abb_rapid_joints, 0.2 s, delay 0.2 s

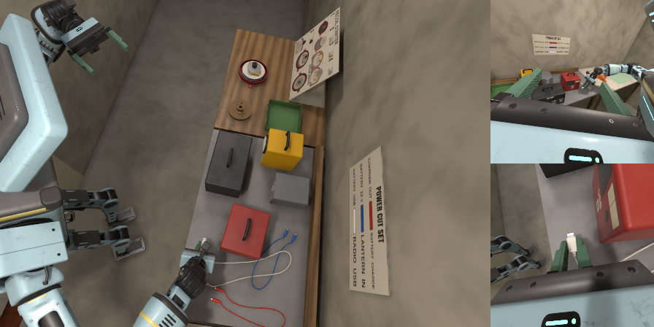R joints 68 84 -62 111 -79 45 -39, 455 -375 884, 34 47 -81, 81 -58 1, 17. L joints 71 60 -6 131 -69 52 -8, 404 184 1291, 40 -91 -8, -92 -40 -6, 110. Torso joints 435. Base. Camera 459 -467 1912, 26 30 -92, 90 -43 11
T_ROB_R: MoveAbsJ [67.6,84.2,-61.9,111.1,-78.8,44.9,-38.5], vmax, fine, tool0;
T_ROB_R: g_MoveTo 16.6;
T_ROB_L: MoveAbsJ [70.9,60.4,-5.9,130.5,-68.6,51.7,-7.5], vmax, fine, tool0;
T_ROB_L: g_MoveTo 110.0;
Set_torso [435.1];
Set_base [0.0,0.0,0.0];

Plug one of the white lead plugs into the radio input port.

T_ROB_R: MoveAbsJ [67.5,83.3,-62.3,118.3,-102.0,41.1,-1.6], vmax, fine, tool0;
T_ROB_R: g_MoveTo 0.0;
Set_base [0.0,-0.1,0.0];
